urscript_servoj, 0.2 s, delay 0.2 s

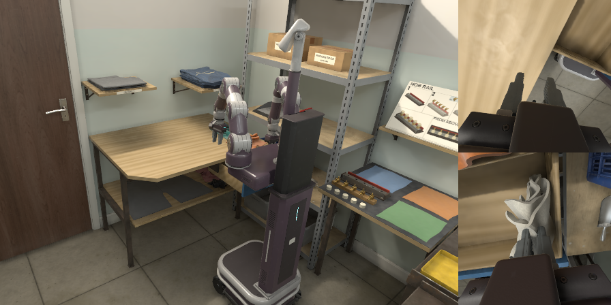R joints 29 29 32 106 -6 17 -24, 331 -349 810, -7 1 -100, 0 -100 -1, 12. L joints -24 30 17 91 -2 40 -53, 460 15 920, 4 1 -100, -98 -21 -4, 35. Torso joints 679. Base. Camera -1019 1168 1744, 69 -58 -43, -62 -78 6
servoj([0.5133, 0.5012, 0.5513, 1.8564, -0.1024, 0.2979, -0.4163]) # right
rq_move(222) # right
servoj([-0.4193, 0.5251, 0.2973, 1.5831, -0.0305, 0.7038, -0.9218]) # left
rq_move(161) # left
set_torso([0.679])
set_base([0.000, 0.000, 0.0000])

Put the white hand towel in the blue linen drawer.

servoj([0.4919, 0.5407, 0.5744, 1.8291, -0.1471, 0.2709, -0.3409]) # right
rq_move(236) # right
servoj([-0.4167, 0.5255, 0.2986, 1.5840, -0.0303, 0.7013, -0.9245]) # left
set_base([0.000, 0.000, -0.0001])
